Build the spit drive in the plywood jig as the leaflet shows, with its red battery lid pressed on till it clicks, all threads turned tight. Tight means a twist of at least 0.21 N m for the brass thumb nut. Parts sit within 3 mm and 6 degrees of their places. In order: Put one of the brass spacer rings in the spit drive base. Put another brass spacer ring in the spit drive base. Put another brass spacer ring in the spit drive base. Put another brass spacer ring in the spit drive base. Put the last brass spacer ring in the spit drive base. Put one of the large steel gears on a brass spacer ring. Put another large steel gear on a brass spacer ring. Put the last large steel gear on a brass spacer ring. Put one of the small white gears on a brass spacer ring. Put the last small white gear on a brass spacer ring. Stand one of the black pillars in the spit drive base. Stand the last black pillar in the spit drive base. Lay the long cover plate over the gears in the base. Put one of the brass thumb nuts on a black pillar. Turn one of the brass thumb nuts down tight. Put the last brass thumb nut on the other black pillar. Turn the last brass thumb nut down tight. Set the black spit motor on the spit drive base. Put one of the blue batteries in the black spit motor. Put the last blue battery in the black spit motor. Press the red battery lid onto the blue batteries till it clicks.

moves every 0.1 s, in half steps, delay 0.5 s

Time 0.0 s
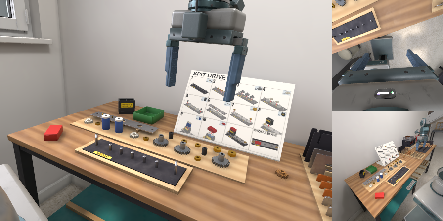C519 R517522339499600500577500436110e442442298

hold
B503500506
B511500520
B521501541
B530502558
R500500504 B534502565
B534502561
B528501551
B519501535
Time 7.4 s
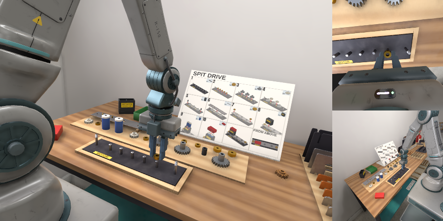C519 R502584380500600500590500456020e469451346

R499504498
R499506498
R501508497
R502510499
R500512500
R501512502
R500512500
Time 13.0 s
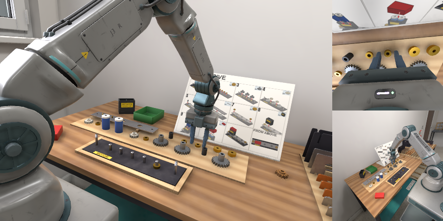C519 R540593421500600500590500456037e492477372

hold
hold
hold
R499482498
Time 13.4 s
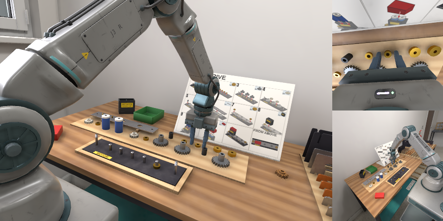C519 R540593421500600500590500456037e492478372

R496462495
R482436486
R463422473
R438434454
R417462438500500500500
R406488429
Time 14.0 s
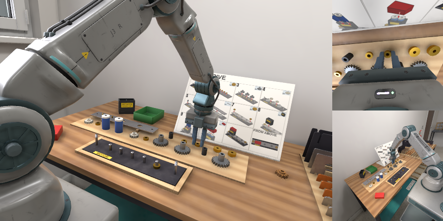C519 R540592421500600500590500456020e492478372

R404496428
R403498427
R403500427
R403500427
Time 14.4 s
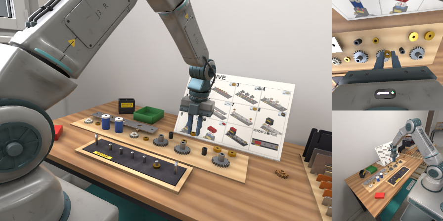C519 R531579414500600500590500456020e485467365

R406502429
R421514442
R442528457
R469532477
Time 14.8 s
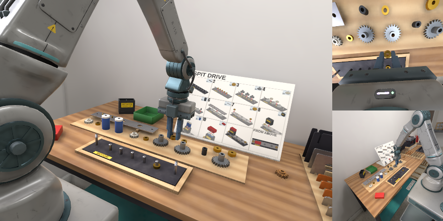C519 R512578400500600500590500456020e473456355

R489526490
R499516498
R500510500
R501504502
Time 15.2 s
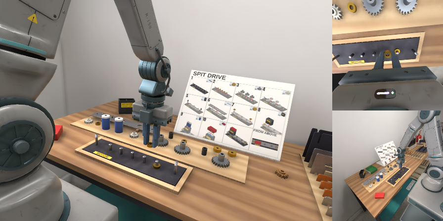C519 R494579387501600500590500456020e464449345

R500502500
hold
hold
R500500500
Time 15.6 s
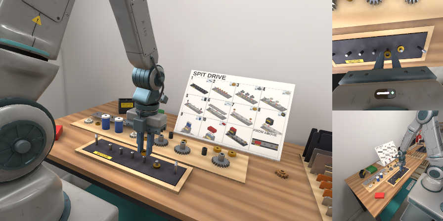C519 R492584385500600500590500456020e465450347

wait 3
R499504498
R499506498
R499510498
R500510500
R500510500
R500510500
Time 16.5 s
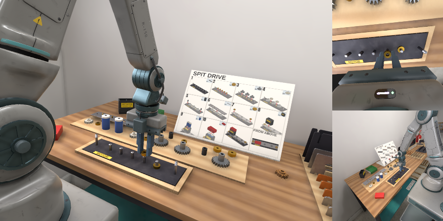C519 R492585385500600500590500456020e465450348

R500510500
R500510500
R500510500
R500512500
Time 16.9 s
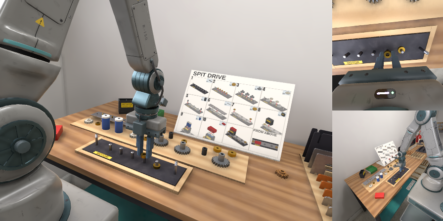C519 R492587385500600500590500456020e466451349

R500512500
R500510500
R500510500
R500508500
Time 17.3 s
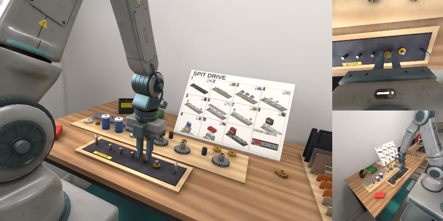C519 R492589385500600500590500456019e467452351

hold
hold
hold
R500500500500500500510
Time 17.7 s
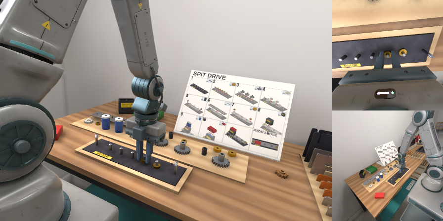C519 R492591385500600500590500456019e468453353

hold
hold
hold
hold
hold
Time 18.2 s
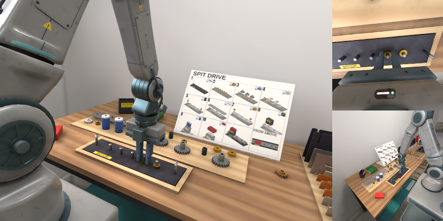C519 R492592385500600500590500456019e469454354

R500484500
R504466503
R514442515
R529430533500500500503
R548444559
R563470576
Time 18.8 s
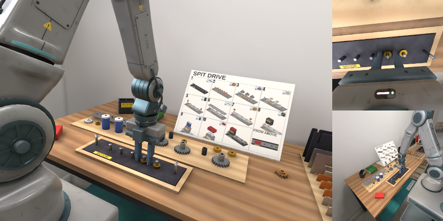C519 R492592385500600500590500456029e469454354

R572492585
R574498586500500500503
R574498586
R575500588
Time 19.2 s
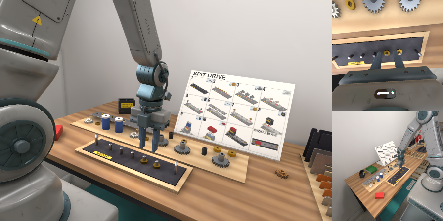C519 R495580389500600500590500456032e465450347

R575504588
R571508584
R555526565
R536540543
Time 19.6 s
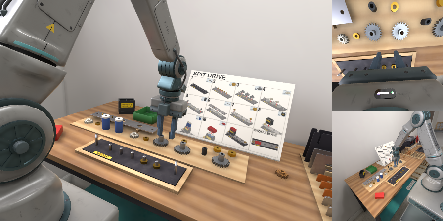C519 R510578406500600500590500456035e471455355

R516540519
R505528506
R500516500
R500508500
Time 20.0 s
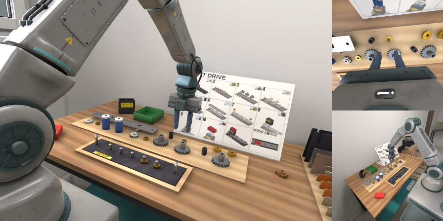C519 R524579423500600500590500456035e480465366

hold
hold
hold
R500506500
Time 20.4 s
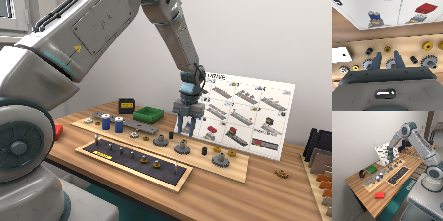C519 R527586426500600500590500456035e484472372

R500514500
R498526501
R498534501
R500532500
R500520500
